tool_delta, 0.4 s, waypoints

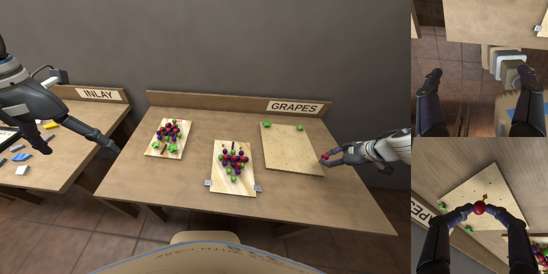R 471 449 296, 1 89 46, -72 33 -61, 18, tips 0 -18 146, 0 16 146. L -272 238 177, 0 100 0, 100 0 1, 126, tips 0 75 146, 0 -74 147. Base. Camera 558, 0 75 67, 100 0 0

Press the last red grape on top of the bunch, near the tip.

R432555475500500500485t500513495i500482493 L500500500500500500500 B500500500
